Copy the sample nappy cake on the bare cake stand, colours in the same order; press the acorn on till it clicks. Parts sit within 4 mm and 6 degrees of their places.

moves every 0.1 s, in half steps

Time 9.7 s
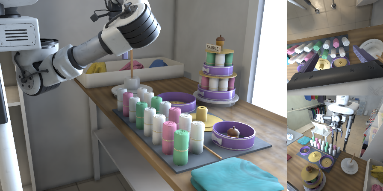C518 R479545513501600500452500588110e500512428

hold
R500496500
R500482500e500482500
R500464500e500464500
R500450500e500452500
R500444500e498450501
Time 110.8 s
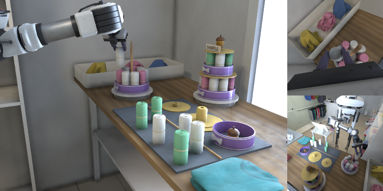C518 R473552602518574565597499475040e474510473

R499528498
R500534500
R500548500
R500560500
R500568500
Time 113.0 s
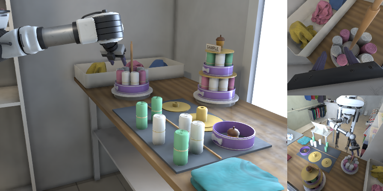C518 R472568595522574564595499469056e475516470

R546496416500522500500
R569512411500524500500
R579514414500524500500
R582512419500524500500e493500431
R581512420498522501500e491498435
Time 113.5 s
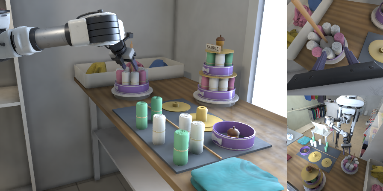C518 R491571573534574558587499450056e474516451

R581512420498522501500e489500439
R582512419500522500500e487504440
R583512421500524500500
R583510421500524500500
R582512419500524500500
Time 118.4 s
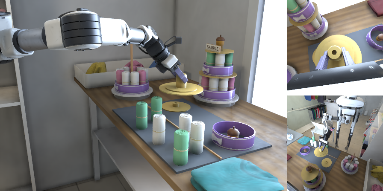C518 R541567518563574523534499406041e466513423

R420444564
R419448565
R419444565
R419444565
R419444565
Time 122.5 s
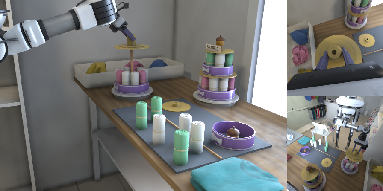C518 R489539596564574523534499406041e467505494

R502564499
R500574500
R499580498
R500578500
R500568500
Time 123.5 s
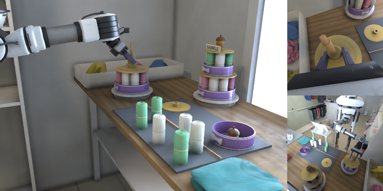C518 R490567596564574523534499406048e470518494

hold
hold
hold
R500480500
R500456500
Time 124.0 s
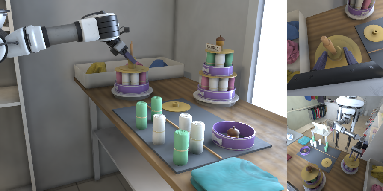C518 R490565597564574523534499406052e470518494

R500424500
R502402499
R503388500
R505390497
R520414473
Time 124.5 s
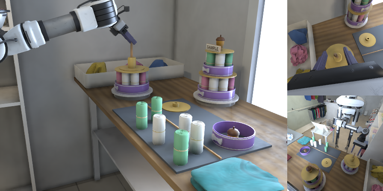C518 R490540596564574523535499406052e468506493

R539448445498498501472
R556492420500496503500
R559524414500496503500
R561542410498496504500
R560544413
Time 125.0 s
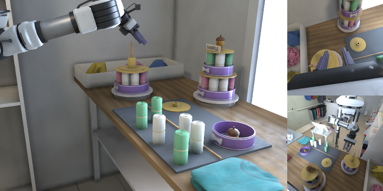C518 R504541575561575524537499407034e473506473

R562544411498496504500
R561546410
R561544410500496503500
R559544411500496503500
R562544411498496504500
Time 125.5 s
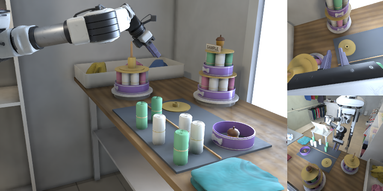C518 R519551555559577525540499408024e474513450

R562544411498496504500
R560544413
R560544413500496503500
R560544413500496503500
R562544411500496503500
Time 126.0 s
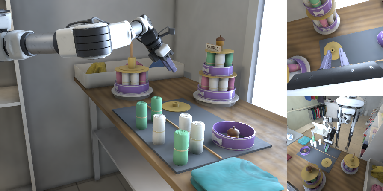C518 R536564530556579526544499410024e470521432

R561544410500496503500
R562542411498496504500
R562544411
R560544413498498501500
R559546411498496501500
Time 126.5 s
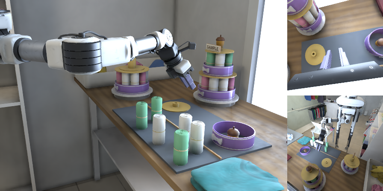C518 R552575507553580527546499411024e466529420

R560542413500496503500
R562544411498496504500
R562544411
R560544413498496501500
R557540418498496501500
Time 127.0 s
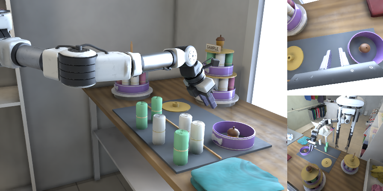C518 R567586485550582528550499413024e463536417

R546532433
R531522453
R515510477500500500500
R507502493
hold
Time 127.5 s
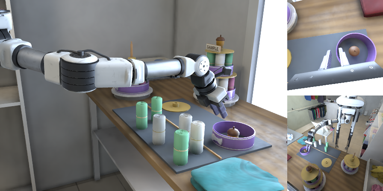C518 R573590476549582528550499414024e464540418

hold
R500512500
R500526497498500501500
R499538498
R500542500
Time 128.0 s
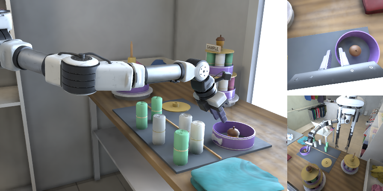C518 R573595476549583527550499414024e464541419

R500540500
R500532500
R498520501
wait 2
R500498500500500500476
hold
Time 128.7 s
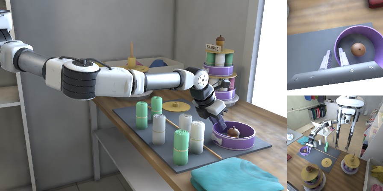C518 R573601476549583527550499414024e464545419

hold
hold
hold
hold
hold
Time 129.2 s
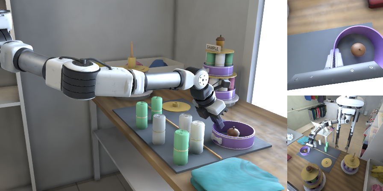C518 R573601476549583527550499414004e464545419

hold
R500482503
R496460508
R485432520
R474418536
R462414557
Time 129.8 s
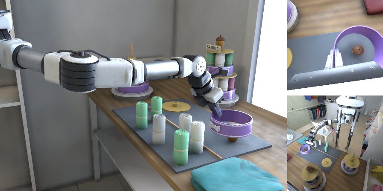C518 R571591479549583527550499413004e464538418

R454424570
R447436580
R443444582
R441450586
R439454590
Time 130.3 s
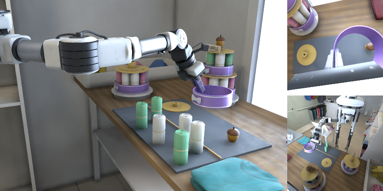C518 R557573500549583527550499413004e465528419

R439458590
R438460589
R439458590
R439458590
R441458589
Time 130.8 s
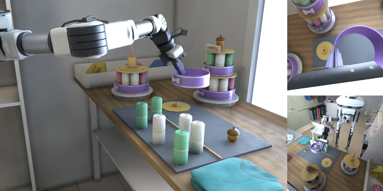C518 R541562523549583527550499414004e469520428

R441458589
R439458590
R439458590
R439458590
R439458590
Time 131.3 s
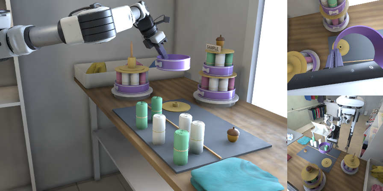C518 R526551546549583528550499414004e472511443

R439460590
R439458590
R439458590
R441458589
R441460589
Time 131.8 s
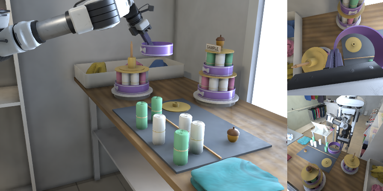C518 R510541569549583528550499414004e473504463

R440458592
R439460593
R437462591
R437474591
R439486593
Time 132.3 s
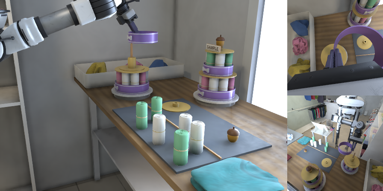C518 R494531593548583528550500414004e467498487

R441516589
R445546581
R459580559502500499500
R472598537
R487610517
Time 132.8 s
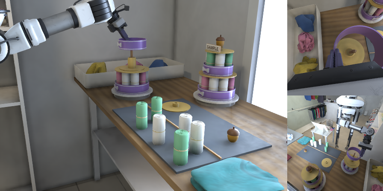C518 R482545610549583528550500413004e463504504

R493606505
R497586500
R499560498
R500530500
R500510500
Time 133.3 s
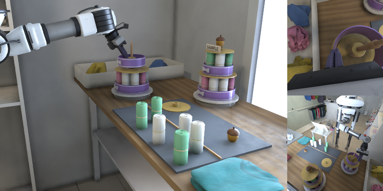C518 R481564611549583528550500414004e465513505

hold
hold
R500508500
R500516497501500502500
R499520498
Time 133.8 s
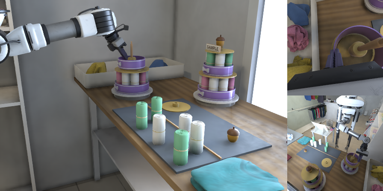C518 R481566611548583529550501414004e465514504

R502518499501500502514
R500512500
hold
hold
hold
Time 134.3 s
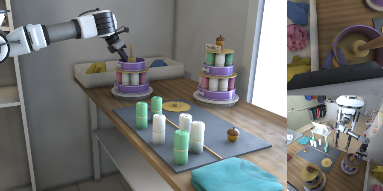C518 R481568611548583529550501414018e465515504

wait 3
R501480502
R500456500
R500424497
R495408486499500498533
R479420461
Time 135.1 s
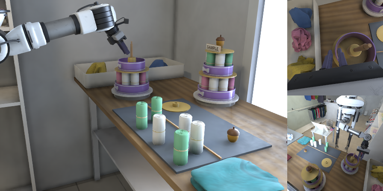C518 R481558611548583529550501414018e464509503

R464450430500500497500
R470490406e528484419
R482516395500500497500
R504534392500500497500
R523534390502500496500
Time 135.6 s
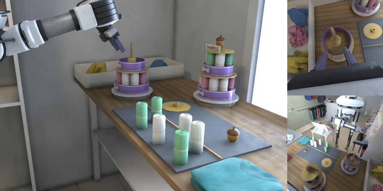C518 R476552588551581530551500414051e470504483

R539534393
R546532396502502499500
R551530400500502497500
R553530398500500497500
R554530400500500497500
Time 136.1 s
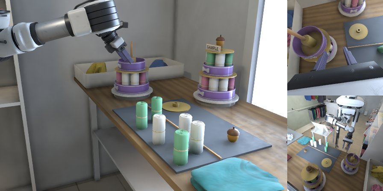C518 R488560561553579531550500413051e473508454

R554530400500500497500
R552528401502500496500
R552528401502500496500
R552528401
R555530402500500497500
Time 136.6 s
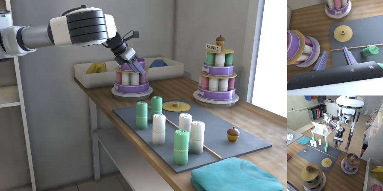C518 R501567536556577532550499413051e467513427

R555528402502500496500e455518409
R554528400502500496500e450516413
R552528404502500496500e450514423
R548528409e451518432
R539522428500500497500e461516449
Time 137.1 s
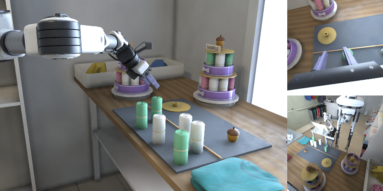C518 R515575511558575533550499414051e455518406

R529514447e472512464
R516508474e487502485
hold
hold
hold
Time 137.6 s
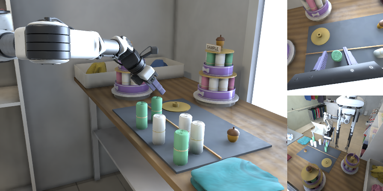C518 R519577504558574533550498414051e451519401

R498510501
R498522501
R498532501
R499534498
R500532500
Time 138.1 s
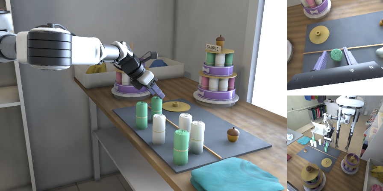C518 R519582504558574533550498414051e452523401

R498528501
R498516501
hold
hold
R500500500500500500479
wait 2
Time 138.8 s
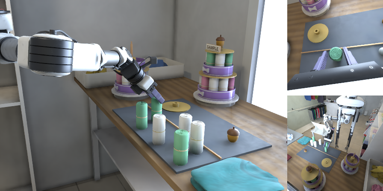C518 R519586504558574532550498413051e452526402

hold
hold
hold
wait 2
R500482500
R498458504
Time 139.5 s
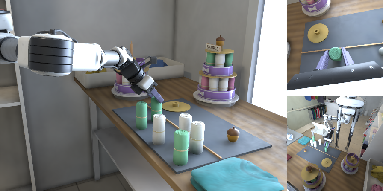C518 R519585504558574533550498413041e452525401

R494428516500498500500e501450504
R488412531500496500500e505438514
R478406552500492500500e514438530
R470414571500488500500e520448538
R466426583500486500500e527456547
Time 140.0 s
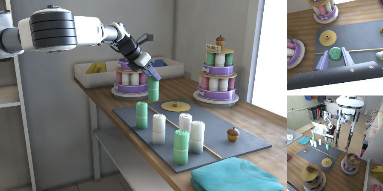C518 R514564514557574536555499416041e454512407

R462436591500486500500e532460558
R458446596500486500500
R456452600502484499500
R456460600502484499500
R456462603500484500500
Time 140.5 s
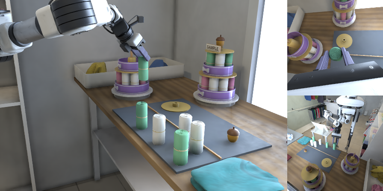C518 R503550539552574543565499424041e463504423

R456462603500484500500
R454462604501484502500
R456462603503484500500
R456464603500482500500
R454464604500482500500e521508591
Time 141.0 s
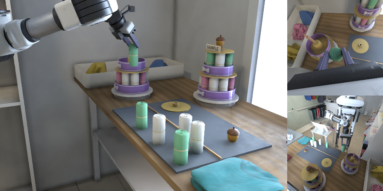C518 R492541565544574550575499434041e469500445

R452466605500484500500e519514595
R453472603502484499500
R457480597502484499500
R466494576502488499500
R479508550500492500500
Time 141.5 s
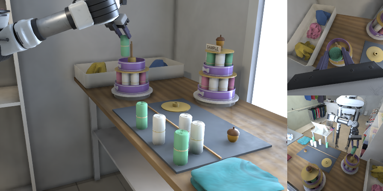C518 R481535588538574556583499445041e472501467

R489510523
hold
hold
hold
R500508500
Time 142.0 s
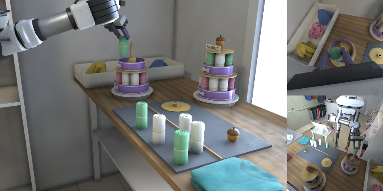C518 R479536593536574556584499446041e472502470

R500516500501500502500
R500522500
R502526499
R500538500
R500546500
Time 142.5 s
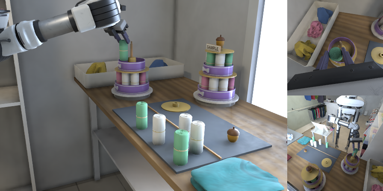C518 R479541593536574557584500446041e473505470

R500544500
R500536500
R500528500
R500520500500500500510
R500512500500500500506
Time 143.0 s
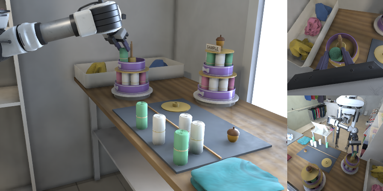C518 R479551593536574557584500446041e474509470

hold
hold
hold
hold
hold
hold
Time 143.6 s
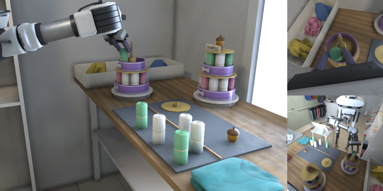C518 R479551593536574557584500446047e474509470

R500480500
R502462496
R509450474500506500500
R518458446499512498504
R525482418500516500500
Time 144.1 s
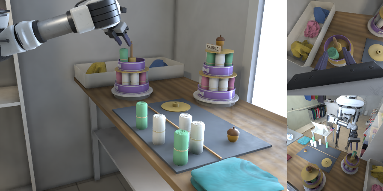C518 R482543586539574555582500442047e473505466

R531510399500518500500
R534526390500522500500
R533530388500522500500
R531530389498522501500
R531532389498522501500
